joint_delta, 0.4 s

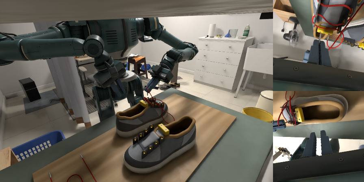R joints 82 61 -88 127 -87 70 -125, 353 -148 189, -1 36 -93, 16 -92 -35, 12. L joints 46 42 -65 120 -101 49 -23, 365 -16 165, 3 -80 -60, 100 7 -3, 2. Torso joints 491. Base. Camera 832 -354 447, -77 46 -45, 53 85 -6

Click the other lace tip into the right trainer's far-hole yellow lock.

R501498499500498501503500 L497500498506486494501498 B500500500
